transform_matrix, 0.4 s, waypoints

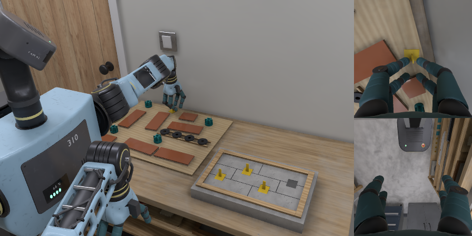R 284 -21 212, 0 0 -100, 0 100 0, 112, tips 19 -66 131, 19 66 131, -19 66 131, -19 -66 131. L -51 804 46, 4 10 -99, 33 94 11, 12, tips 19 14 131, 19 -14 131, -19 -15 131, -19 15 131. Base. Camera 676 -406 832, -44 73 -52, 88 47 -7
right matrix: -1.000 -0.001 -0.002 0.284 -0.001 1.000 -0.001 -0.021 0.002 -0.001 -1.000 0.212; gripper: 0.112; thumb: 0.019 -0.066 0.131; index: 0.019 0.066 0.131; middle: -0.019 0.066 0.131; ring: -0.019 -0.066 0.131
left matrix: -0.942 0.334 0.036 -0.051 0.336 0.937 0.099 0.804 -0.001 0.105 -0.994 0.046; gripper: 0.012; thumb: 0.019 0.014 0.131; index: 0.019 -0.014 0.131; middle: -0.019 -0.015 0.131; ring: -0.019 0.015 0.131
base: 0.000 0.000 0.000

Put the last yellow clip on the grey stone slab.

right matrix: -1.000 -0.001 -0.002 0.284 0.000 1.000 -0.002 -0.021 0.002 -0.002 -1.000 0.212
left matrix: -0.945 0.326 0.036 -0.051 0.328 0.939 0.100 0.804 -0.002 0.106 -0.994 0.046; gripper: 0.000; thumb: 0.019 0.005 0.131; index: 0.019 -0.006 0.131; middle: -0.019 -0.008 0.131; ring: -0.019 0.008 0.131
base: 0.000 0.000 -0.001
